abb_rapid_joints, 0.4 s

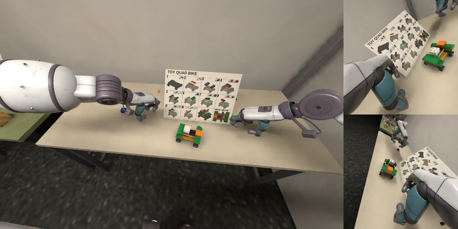R joints 140 81 -127 126 98 -41 -26, 543 -295 138, 0 0 -100, 47 88 0, 23, tips 24 28 133, 25 88 136, 9 55 92. L joints 128 65 -116 132 53 -44 47, 589 169 135, 2 -1 -100, -82 58 -2, 26, tips 24 -26 134, 25 -90 135, 9 -54 93. Torso joints 418. Base. Head 6 51. Camera 218 9 605, 63 7 -77, 11 -99 0
T_ROB_R: MoveAbsJ [139.9,81.3,-126.7,126.1,98.5,-40.7,-25.7], vmax, fine, tool0;
T_ROB_R: g_MoveTo 23.1;
T_ROB_R: Set_thumb [24.0,28.1,133.2];
T_ROB_R: Set_index [24.9,88.5,135.6];
T_ROB_R: Set_middle [8.8,54.6,92.4];
T_ROB_L: MoveAbsJ [128.0,65.0,-116.1,132.0,52.6,-44.5,47.2], vmax, fine, tool0;
T_ROB_L: g_MoveTo 25.7;
T_ROB_L: Set_thumb [24.3,-25.9,133.5];
T_ROB_L: Set_index [24.9,-89.9,134.9];
T_ROB_L: Set_middle [8.8,-54.0,92.8];
Set_torso [418.4];
Set_base [0.0,0.0,0.0];
Set_head [6.3,50.7];

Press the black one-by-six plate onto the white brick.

T_ROB_R: MoveAbsJ [139.9,81.3,-126.7,126.0,98.5,-40.6,-25.7], vmax, fine, tool0;
T_ROB_R: g_MoveTo 23.2;
T_ROB_R: Set_thumb [23.6,27.4,133.7];
T_ROB_R: Set_index [24.9,87.7,135.5];
T_ROB_R: Set_middle [8.1,54.5,92.2];
T_ROB_L: MoveAbsJ [128.0,64.9,-116.1,131.9,52.7,-44.5,47.1], vmax, fine, tool0;
T_ROB_L: g_MoveTo 25.9;
T_ROB_L: Set_thumb [24.4,-25.7,133.6];
T_ROB_L: Set_index [24.2,-90.3,134.8];
T_ROB_L: Set_middle [8.0,-54.0,92.3];
Set_base [8.5,-64.1,7.1];
